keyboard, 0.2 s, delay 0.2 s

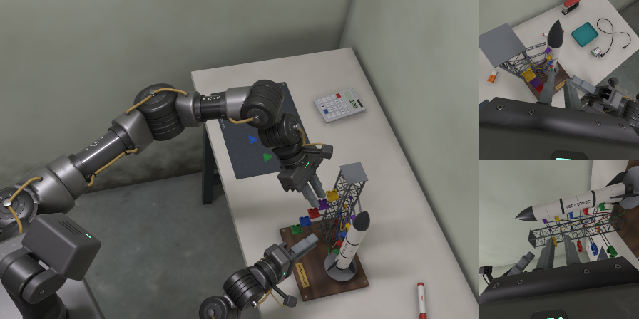R 261 1336 672, 79 0 61, 0 100 0, 20. L 264 1237 738, 51 79 -34, -54 -1 -84, 20. Base. Camera 1553, 5 83 56, 100 -6 0

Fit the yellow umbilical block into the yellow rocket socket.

esc
